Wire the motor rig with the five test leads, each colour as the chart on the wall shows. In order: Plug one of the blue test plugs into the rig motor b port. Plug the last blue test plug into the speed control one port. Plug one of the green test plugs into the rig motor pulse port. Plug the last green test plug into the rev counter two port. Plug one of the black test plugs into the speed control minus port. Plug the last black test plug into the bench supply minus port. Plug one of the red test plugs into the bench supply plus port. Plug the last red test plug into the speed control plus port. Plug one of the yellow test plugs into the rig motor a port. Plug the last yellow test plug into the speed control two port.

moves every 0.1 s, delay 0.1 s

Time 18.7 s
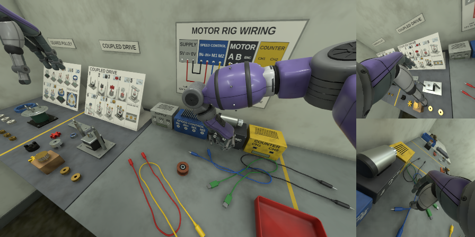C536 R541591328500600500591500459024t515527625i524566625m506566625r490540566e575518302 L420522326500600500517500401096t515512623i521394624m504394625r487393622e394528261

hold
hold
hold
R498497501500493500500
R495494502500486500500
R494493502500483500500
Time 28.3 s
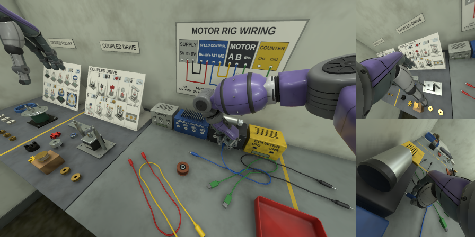C536 R551600336500600500591500459006t515535625i523558625m506555626r490542556e578523302 L420522326500600500517500401096t515512623i521394624m504394625r487393622e394528261

R501500503
R501500502
hold
hold
R501500503t502514495i499493498m500493497r499501500
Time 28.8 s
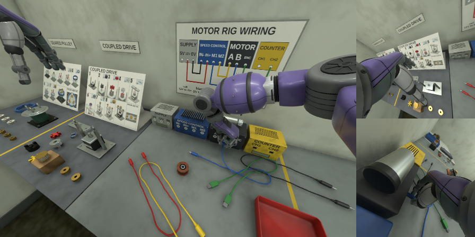C536 R552600337500600500591500459006t514535625i523558625m506555626r490542556e577523302 L420522326500600500517500401096t515512623i521394624m504394625r487393622e394528261

R502500505t502516495
R503500506m500493496
R503500506
hold
hold
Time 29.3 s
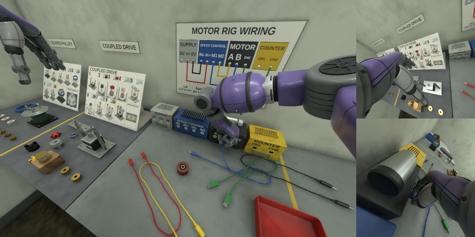C536 R552600339500600499591500459006t513535624i523558625m506555625r489543556e577523302 L420522326500600500517500401096t515512623i521394624m504394625r487393622e394528262

R501501504
hold
hold
R501500501
R500501500501501500500t503511496i500495498m500496497r501499502
